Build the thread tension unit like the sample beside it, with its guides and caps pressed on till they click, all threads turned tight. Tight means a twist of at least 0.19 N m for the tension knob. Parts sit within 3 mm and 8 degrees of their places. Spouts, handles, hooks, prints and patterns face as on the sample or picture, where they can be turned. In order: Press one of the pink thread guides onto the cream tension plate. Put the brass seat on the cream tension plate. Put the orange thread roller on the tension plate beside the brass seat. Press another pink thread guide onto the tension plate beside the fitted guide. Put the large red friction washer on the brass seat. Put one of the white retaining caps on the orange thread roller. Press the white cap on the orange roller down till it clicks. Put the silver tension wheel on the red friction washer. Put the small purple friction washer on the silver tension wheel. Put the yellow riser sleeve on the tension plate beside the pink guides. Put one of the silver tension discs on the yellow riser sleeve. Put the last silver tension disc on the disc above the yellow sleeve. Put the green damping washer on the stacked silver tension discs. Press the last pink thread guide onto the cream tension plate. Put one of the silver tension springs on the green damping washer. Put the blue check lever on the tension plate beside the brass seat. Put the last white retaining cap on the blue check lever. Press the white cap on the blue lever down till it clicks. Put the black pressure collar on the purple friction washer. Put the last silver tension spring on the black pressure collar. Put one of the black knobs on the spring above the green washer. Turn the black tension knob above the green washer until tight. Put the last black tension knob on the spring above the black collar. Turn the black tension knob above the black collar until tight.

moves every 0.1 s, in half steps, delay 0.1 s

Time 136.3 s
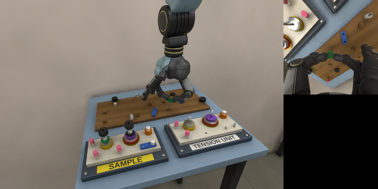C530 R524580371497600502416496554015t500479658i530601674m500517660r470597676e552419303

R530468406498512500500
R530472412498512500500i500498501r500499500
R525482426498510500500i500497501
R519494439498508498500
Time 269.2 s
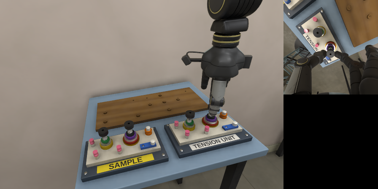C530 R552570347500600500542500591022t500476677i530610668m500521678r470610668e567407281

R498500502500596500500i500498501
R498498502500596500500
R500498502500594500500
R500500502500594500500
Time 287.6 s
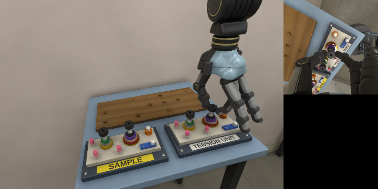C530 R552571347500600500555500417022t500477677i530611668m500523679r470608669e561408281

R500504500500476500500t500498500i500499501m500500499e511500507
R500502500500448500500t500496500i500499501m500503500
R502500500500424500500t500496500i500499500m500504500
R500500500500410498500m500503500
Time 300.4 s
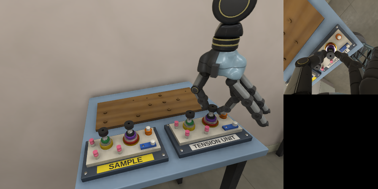C530 R552572347500600500580500440021t500476677i530625657m500521680r470625657e629428305

R500500498500506500500t500506498i500493506m500493497r500493506
R500500498500524500500i500493506r500492506
R500500498500546500500i500492506m500492497r500492506
R498500500500574500500i500493505r500492506
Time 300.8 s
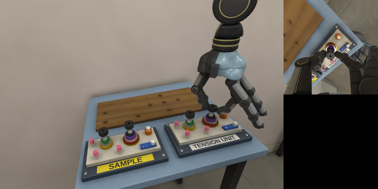C530 R552572347500600500576500435021t500477676i530618663m500521678r470618663e628427305

R498500500500594500500r500492505
R498498500500604500500i500495503r500493504
R498498500500606500500i500495503r500495503
R500500500500606500500i500494503r500494503
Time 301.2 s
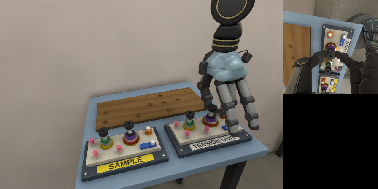C530 R552572347500600500523500403021t500477676i530610668m500521678r470607670e617419300

R500498502500606500500i500495503r500494503
R500498502500606500500i500495503e450480479
R498498502502604500500i500495502
R500500502502604500500
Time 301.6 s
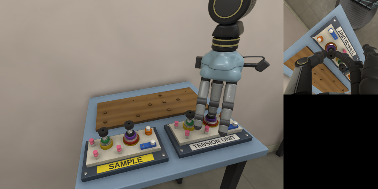C530 R552572347500600500449500414021t500477676i530604672m500522678r470601673e605414295

R498498502500606502500
R500500502500606502500
R502500500500602500500
R500500500500594500500
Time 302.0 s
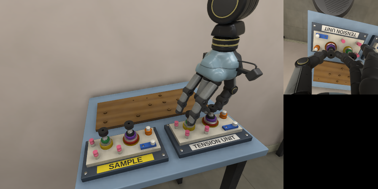C530 R552572347499600500404499473021t500478676i530600673m500522678r470600673e595411292

R500500498500576500500
R500500496500554500500
R500500498500528500500
hold
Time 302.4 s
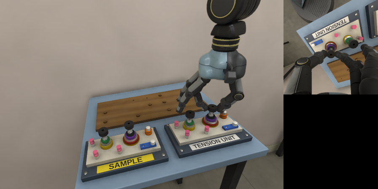C530 R552572347500600500404500528021t500477676i530600673m500521678r470600673e588409289

Ri500501500m500493498
Rm500492498r500501500
R500500500500504500500t500509497i500503499m500486495r500503499
R500500500500514500500t500516494m500476490
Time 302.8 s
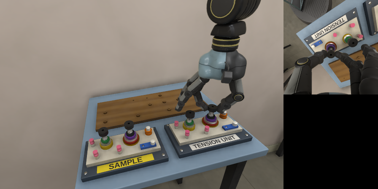C530 R552572347500600500405500532021t500477676i530601673m500521678r470601673e588409289

R500500500500528500500t500522490i500499500m500467484r500499500e498498500
R500498500500544500500i500496502r500497502
R500498500500550500500i500494503r500495502
R500498500500544500500r500495502
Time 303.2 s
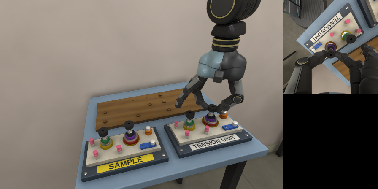C530 R552572347500600500415500553019t500478676i530600674m500521678r470601674e587409289

R498498498500530500500i500496502m500467485
R496498496500516500500r500497501
hold
hold
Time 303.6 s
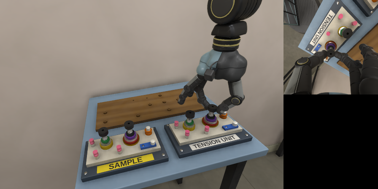C530 R553572348500600501426500568017t500479675i530596676m500519677r470596675e585409289

R500500500
hold
hold
hold
R500500500
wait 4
R496498496500498500500t500512495m500482493
R493498493500496500500t500501500m500498500
